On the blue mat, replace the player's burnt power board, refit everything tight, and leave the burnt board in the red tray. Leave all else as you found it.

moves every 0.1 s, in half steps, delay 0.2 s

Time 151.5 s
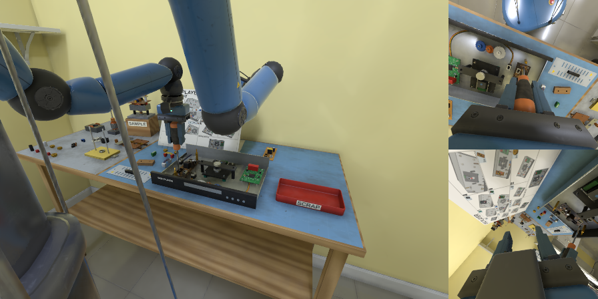C525 R500550456432560543512566426050e501530363 L459571414499600500400500509030e413519350

L500508500500388500500
L498508500500388500500
L498508500500388500500
L498508500500388498500
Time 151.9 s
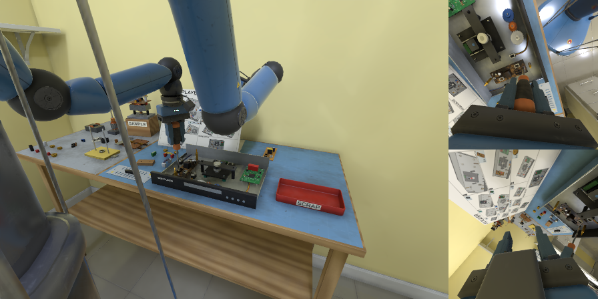C525 R500550456432560543512566426050e501530363 L459571415500600500427500432030e412519350

L498508500500388498500
L498508500500390500500
L498508500500390500500
L498508498500396500500
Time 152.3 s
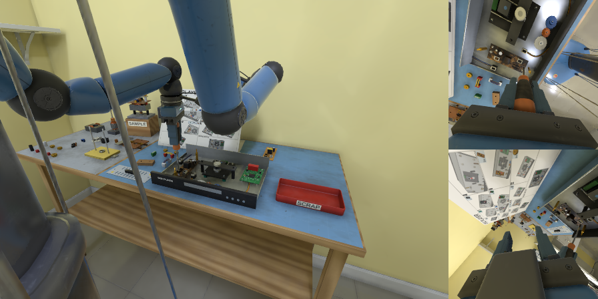C525 R500550456432560543512566426050e501530363 L459571415500600500501500400030e412519350

L498508498502434500500
L498508500502474500500
L498508500
hold
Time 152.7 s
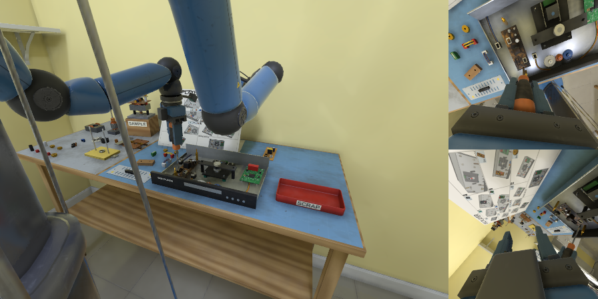C525 R500550456432560543512566426050e501530363 L459571414500600500563500423030e412519350

hold
L500500500
L500492500500506500500
L500492500500546500500
L500494500500588500500
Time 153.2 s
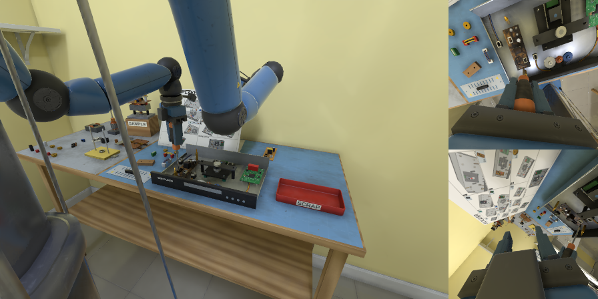C525 R500550456432560543512566426050e501530363 L459571414500600500565500424030e412519350

L500498500500606500500
L502498500500608500500
L502498500500610500500
L500500500500610500500
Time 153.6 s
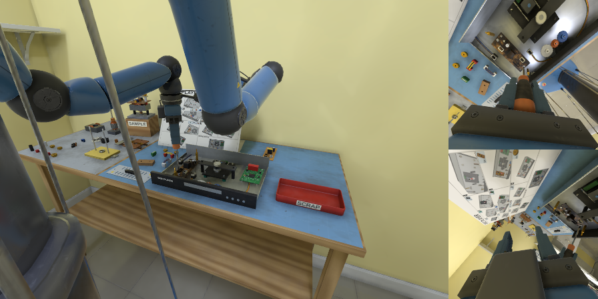C525 R500550456432560543512566426050e501530363 L459570415500600500506500400030e412519350

L500500500498610500500
L500500498498610500500
L500498498500610500500
L500500498500608500500
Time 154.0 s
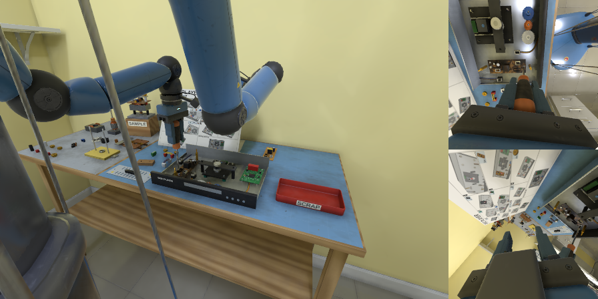C525 R500550456432560543512566426050e501530363 L459570415500600500438500421030e412519350

L500498498500608500500
L500498498500610500500
L500500498500610500500
L500500498500610500500
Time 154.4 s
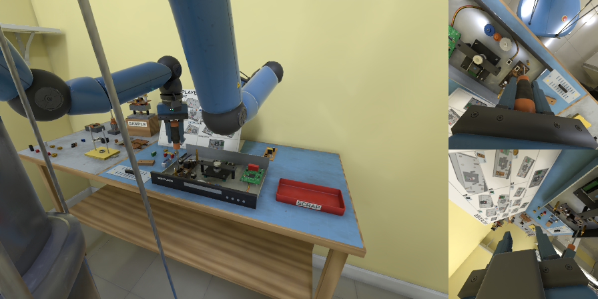C525 R500550456432560543512566426050e501530363 L459570414500600500400500503030e412519350

L500500498500610500500
L498498498500610500500
L498498498500610500500
L498500500500610500500
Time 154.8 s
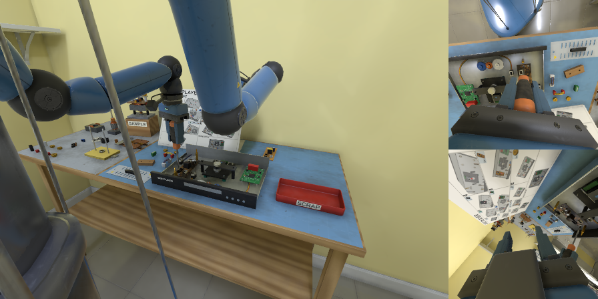C525 R500550456432560543512566426050e501530363 L459570414500600499427500569030e412519350

L498500500500610500500
L498498500500610500500
L500498500500610500500
L500498500500610500500
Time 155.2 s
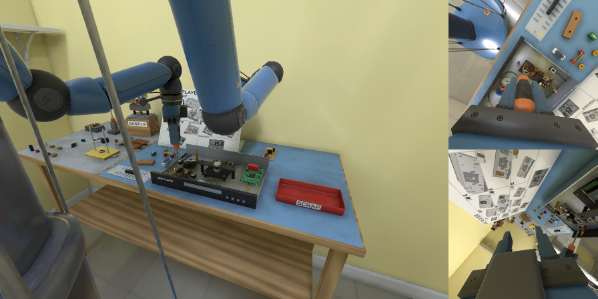C525 R500550456432560543512566426050e501530363 L459570414500600499512501599030e412519350

L498498500500610498500
L498500500500602498500
L500508500502564500500
L500514500502514500500
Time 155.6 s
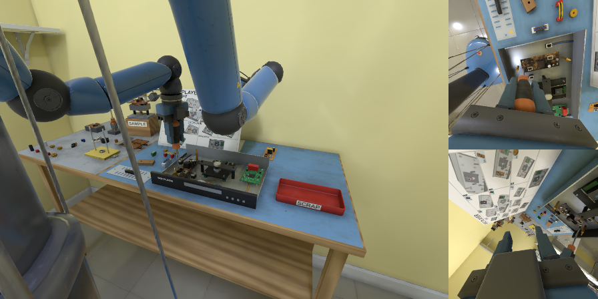C525 R500550456432560543512566426050e501530363 L459570414500600500581500558030e412520350

L500510500500456500500
L500510500500412500500
L500510500500394500500
L500508500500390500500
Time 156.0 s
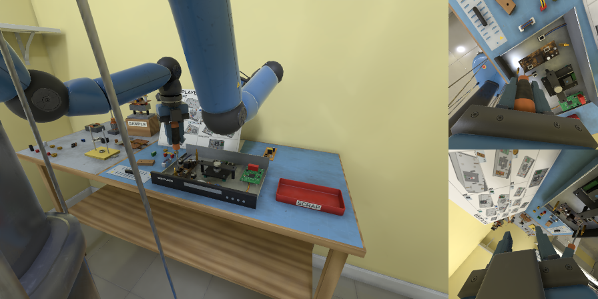C525 R500550455432560543512566426050e501530363 L459571414500600500578500562030e412519350

L500508500500388500500
L500508500500388500500
L500508498500388500500
L500508500500388500500
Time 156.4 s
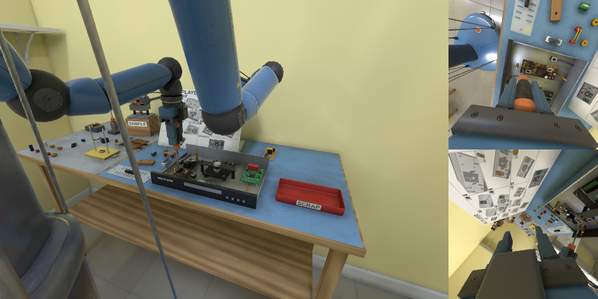C525 R500550456432560543512566426050e501530363 L459571414500600500518500598030e412519350

L500508500500388500500
L500508500500388500500
L500508500500388500500
L500508500500388498500
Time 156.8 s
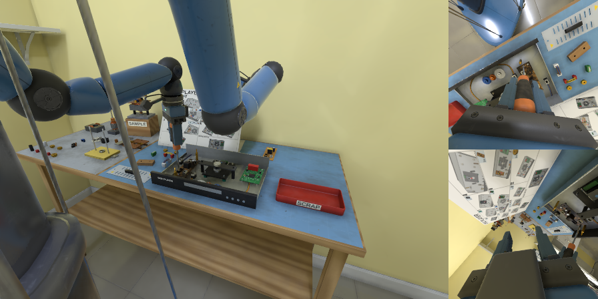C525 R500550456432560543512566426050e501530363 L459571414500600500439500580030e413519350

L498508500500388498500
L498508500500388498500
L500508500500388500500
L500508500500388500500
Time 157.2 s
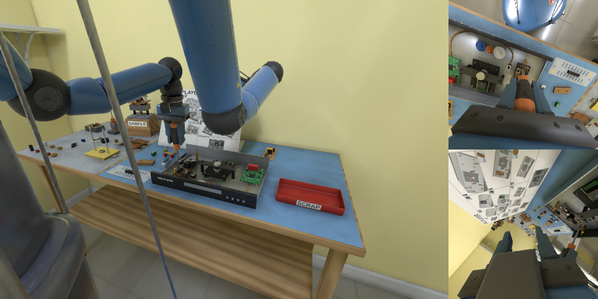C525 R500550456432560543512566426050e501530363 L459571414500600500400500498030e412519350

L498508500500388500500
L498508500500388498500
L498508500500388498500
L498508500500388498500
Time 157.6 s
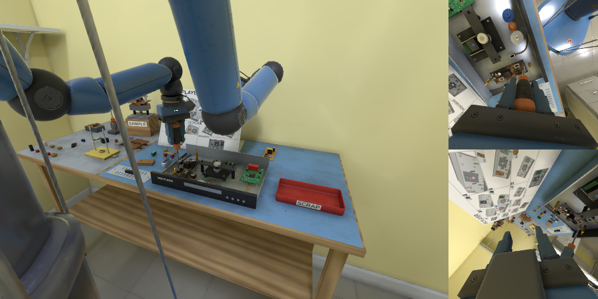C525 R500550456432560543512566426050e501530363 L459571414500600500426500432030e413519350

L498508500500388498500
L498508500500388500500
L498508500500388500500
L498508500500396500500
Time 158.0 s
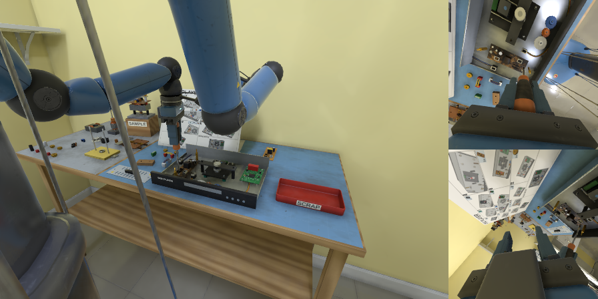C525 R500550456432560543512566426050e501530363 L459571414500600500501500400030e412519350

L498508500500434500500
hold
hold
hold
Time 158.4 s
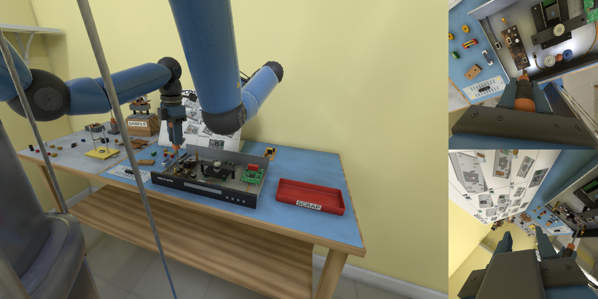C525 R500550456432560543512566426050e501530363 L459571414500600500564500423030e412519350

L498500500
L498492500500506500500
L500492500500544500500
L502494500500586500500
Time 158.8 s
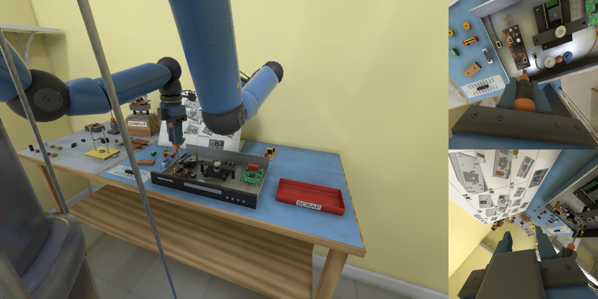C525 R500550456432560543512566426050e501530363 L459571414500600500564500424030e412519350

L502498498500606500500
L500498498500608500500
L500500500500610500500
L502500500500610500500
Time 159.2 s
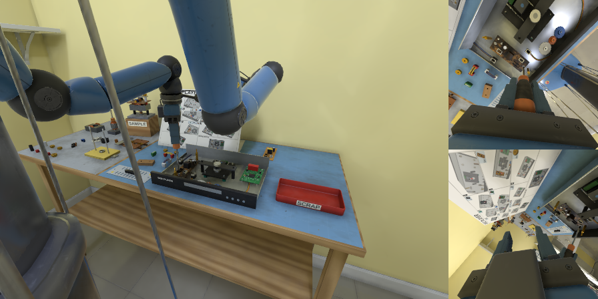C525 R500550456432560543512566426050e501530363 L459570414500600500506500400030e412519350

L502498500500610500500
L500498500500610500500
L500498498500610500500
L500500498500610500500
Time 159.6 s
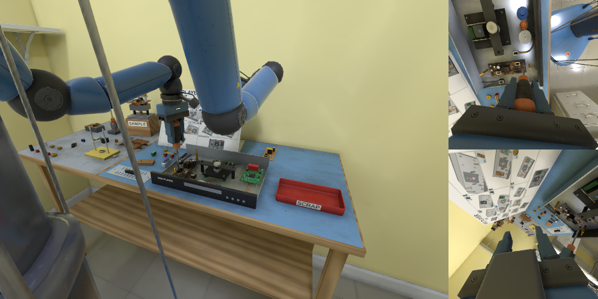C525 R500550456432560543512566426050e501530363 L459570415500600500430500428030e412519350

L500500498500610500500
L500500498498608500500
L500498498500608500500
L500498500500610500500
